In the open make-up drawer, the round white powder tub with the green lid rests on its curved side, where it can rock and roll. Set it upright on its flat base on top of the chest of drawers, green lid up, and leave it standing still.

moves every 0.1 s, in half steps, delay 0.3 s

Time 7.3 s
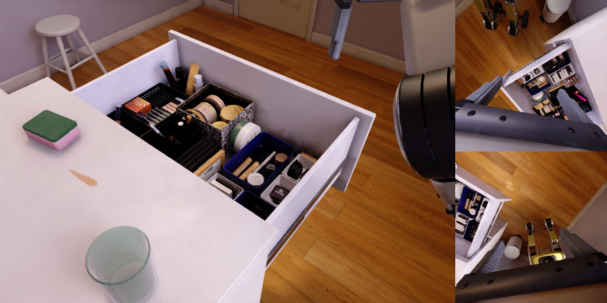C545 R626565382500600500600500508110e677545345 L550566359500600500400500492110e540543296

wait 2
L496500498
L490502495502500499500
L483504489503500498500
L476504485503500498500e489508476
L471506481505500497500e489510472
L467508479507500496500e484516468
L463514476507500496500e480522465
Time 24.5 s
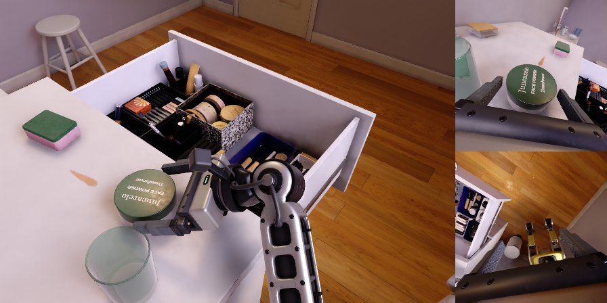C545 R626565382500600500600500508110e677544345 L466614332412541522524500597110e526627258

L539458491e487488516
L532464494e487488516
L518476495
hold
hold
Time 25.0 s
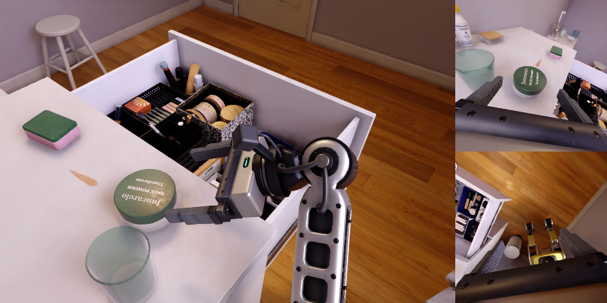C545 R626565382500600500600500508110e678544345 L480601329412541522524500597110e523624262

hold
hold
hold
hold
hold
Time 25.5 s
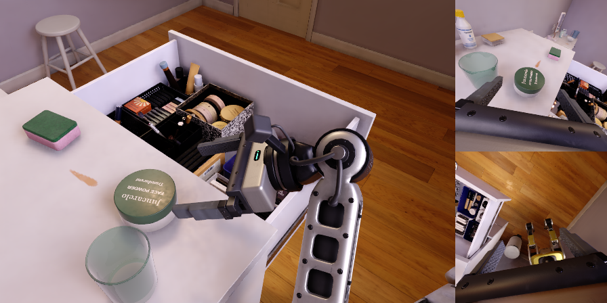C545 R626565382500600500600500508110e678544345 L482598328412542521523500597110e522623263

hold
hold
hold
hold
hold
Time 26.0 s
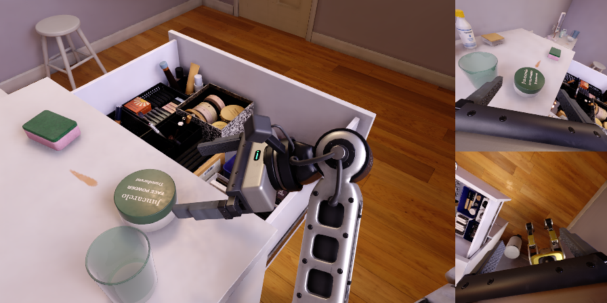C545 R626565382500600500600500508110e678544345 L482598328412542521523500597110e522623263

done
